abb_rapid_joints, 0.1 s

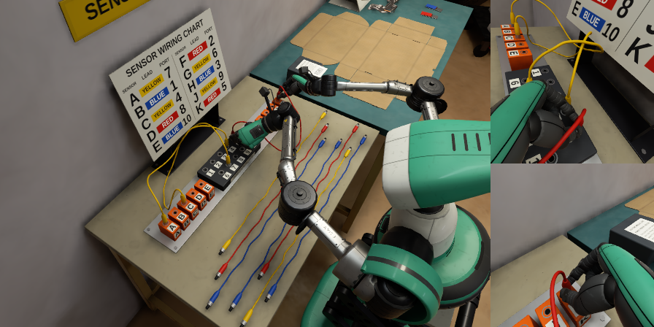R joints 117 70 -96 106 -133 59 -62, 676 -329 937, 58 37 -73, 57 -82 3, 0, tips 18 36 124, 16 57 126, 7 45 63, -10 43 56, -22 42 51. L joints 108 -11 -89 51 37 -97 154, 710 -67 917, 69 -15 -71, -17 -98 5, 0, tips 14 -37 125, 17 -57 126, 7 -45 63, -10 -43 56, -22 -42 51. Torso joints 128. Base. Camera 224 624 1805, 34 -53 -78, -83 -55 2
T_ROB_R: MoveAbsJ [116.7,70.4,-96.3,105.7,-132.6,59.2,-62.2], vmax, fine, tool0;
T_ROB_R: g_MoveTo 0.3;
T_ROB_R: Set_thumb [18.1,35.8,123.9];
T_ROB_R: Set_index [16.2,57.4,125.8];
T_ROB_R: Set_middle [6.7,44.7,62.9];
T_ROB_R: Set_ring [-10.3,43.2,56.0];
T_ROB_R: Set_little [-22.0,42.0,50.8];
T_ROB_L: MoveAbsJ [108.0,-10.7,-88.7,51.5,37.2,-97.3,154.1], vmax, fine, tool0;
T_ROB_L: g_MoveTo 0.0;
T_ROB_L: Set_thumb [13.8,-37.0,124.6];
T_ROB_L: Set_index [16.7,-57.3,125.6];
T_ROB_L: Set_middle [6.9,-45.4,62.9];
T_ROB_L: Set_ring [-10.0,-43.1,55.7];
T_ROB_L: Set_little [-21.7,-41.6,51.1];
Set_torso [127.9];
Set_base [0.0,0.0,0.0];

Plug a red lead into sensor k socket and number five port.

T_ROB_R: MoveAbsJ [115.8,69.5,-96.8,104.5,-132.5,58.7,-62.1], vmax, fine, tool0;
T_ROB_R: g_MoveTo 0.0;
T_ROB_R: Set_thumb [19.8,65.6,109.9];
T_ROB_R: Set_index [22.1,27.1,110.3];
T_ROB_R: Set_middle [6.7,44.5,63.5];
T_ROB_R: Set_ring [-10.5,43.5,55.9];
T_ROB_R: Set_little [-21.6,41.9,50.8];
T_ROB_L: MoveAbsJ [107.2,-11.8,-89.2,48.7,37.3,-95.9,153.2], vmax, fine, tool0;
T_ROB_L: Set_thumb [18.1,-69.8,109.2];
T_ROB_L: Set_index [22.0,-26.7,109.3];
T_ROB_L: Set_middle [6.9,-45.4,63.0];
T_ROB_L: Set_ring [-10.1,-43.4,55.5];
T_ROB_L: Set_little [-21.1,-41.0,51.3];
Set_torso [126.4];
Set_base [0.1,0.0,0.0];
